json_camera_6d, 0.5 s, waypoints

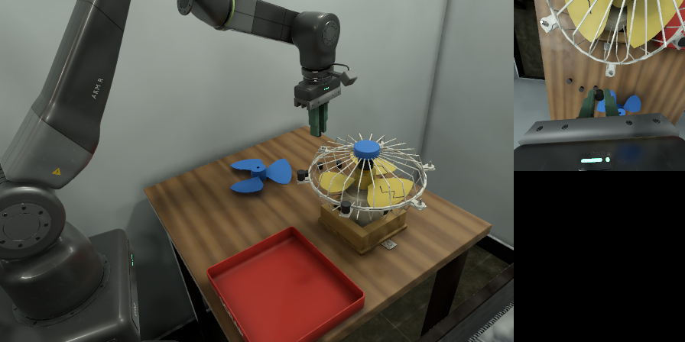R 148 -102 840, 11 83 55, -73 44 -52, 16. Camera 571, -11 -83 -55
{"arm": {"position": [0.148, -0.102, 0.840], "rotation": [0.670, 0.345, -0.657, -0.734, 0.438, -0.519], "gripper": 0.016}}

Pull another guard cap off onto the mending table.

{"arm": {"position": [0.145, -0.079, 0.976], "rotation": [0.925, 0.114, -0.362, -0.362, 0.549, -0.753], "gripper": 0.015}}
